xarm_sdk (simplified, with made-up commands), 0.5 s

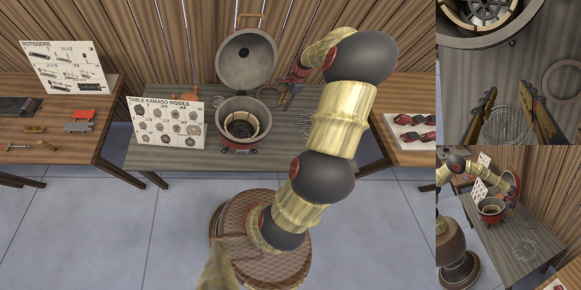R 630 -217 220, 0 1 -100, 100 6 0, 48. Base. Camera 41 184 940, 45 -3 -89, -6 -100 0
arm.set_servo_cartesian([629.9, -217.0, 220.1, -179.8, -0.5, 93.6])
arm.set_gripper_position(311)
base.move(0.0, 0.0, 0.0)

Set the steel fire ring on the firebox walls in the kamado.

arm.set_servo_cartesian([722.0, -260.7, 145.6, -180.4, 0.2, 97.6])
